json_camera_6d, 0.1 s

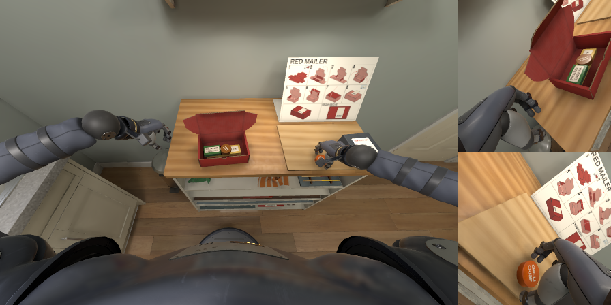R 412 28 673, 24 50 83, -11 -84 54, 62, tips 15 8 125, 24 85 126, 6 85 125, -10 40 66, -22 39 60. L -256 -37 588, 0 54 84, -41 77 -49, 26, tips 15 -26 125, 24 -67 125, 6 -68 125, -10 -40 66, -22 -39 60. Base. Head 0 57. Camera 1496, 0 -54 -84
{"right": {"position": [0.412, 0.028, 0.673], "rotation": [-0.966, 0.216, 0.146, -0.106, -0.836, 0.538], "gripper": 0.062, "thumb": [0.015, 0.008, 0.125], "index": [0.024, 0.085, 0.126], "middle": [0.006, 0.085, 0.125], "ring": [-0.010, 0.040, 0.066], "little": [-0.022, 0.039, 0.060]}, "left": {"position": [-0.256, -0.037, 0.588], "rotation": [0.910, 0.348, -0.224, -0.414, 0.766, -0.492], "gripper": 0.026, "thumb": [0.015, -0.026, 0.125], "index": [0.024, -0.067, 0.125], "middle": [0.006, -0.068, 0.125], "ring": [-0.010, -0.040, 0.066], "little": [-0.022, -0.039, 0.060]}, "base": [0.000, 0.000, 0.000], "head": [-0.002, 0.998]}

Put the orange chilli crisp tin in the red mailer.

{"right": {"position": [0.412, 0.032, 0.681], "rotation": [-0.965, 0.216, 0.147, -0.105, -0.836, 0.538], "gripper": 0.063, "thumb": [0.014, 0.008, 0.125], "index": [0.024, 0.085, 0.126], "middle": [0.006, 0.085, 0.125], "ring": [-0.010, 0.040, 0.066], "little": [-0.021, 0.039, 0.060]}, "left": {"position": [-0.256, -0.037, 0.588], "rotation": [0.910, 0.348, -0.225, -0.414, 0.765, -0.492], "gripper": 0.026, "thumb": [0.015, -0.026, 0.125], "index": [0.024, -0.067, 0.125], "middle": [0.006, -0.067, 0.126], "ring": [-0.010, -0.040, 0.066], "little": [-0.021, -0.039, 0.060]}, "base": [0.000, 0.000, 0.000], "head": [-0.002, 0.997]}
